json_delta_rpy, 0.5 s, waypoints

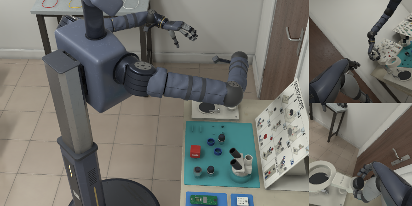R 634 -217 970, -1 -1 -100, 83 56 -1, 40, tips 15 19 124, 24 75 126, 6 75 125, -10 40 66, -22 40 59. L 629 109 1031, 22 -61 -76, -19 74 -65, 96, tips 15 12 123, 21 -106 124, 4 -106 125, -13 -107 122, -28 -104 102. Base. Camera -678 -1184 2255, 48 57 -66, 75 -66 -3

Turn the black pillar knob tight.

{"right": {"position": {"x": 1.0, "y": -0.3, "z": 0.1}, "rotation": {"roll": 0.5, "pitch": 0.0, "yaw": 44.0}, "thumb": {"thumb_x": -0.3, "thumb_y": -0.1, "thumb_z": 0.1}, "index": {"index_x": 0.0, "index_y": -0.1, "index_z": 0.0}, "middle": {"middle_x": 0.2, "middle_y": 0.0, "middle_z": 0.0}, "ring": {"ring_x": -0.1, "ring_y": 0.0, "ring_z": -0.3}, "little": {"little_x": 1.0, "little_y": -1.0, "little_z": 1.0}}, "left": {"position": {"x": 0.0, "y": -0.2, "z": 0.1}}}
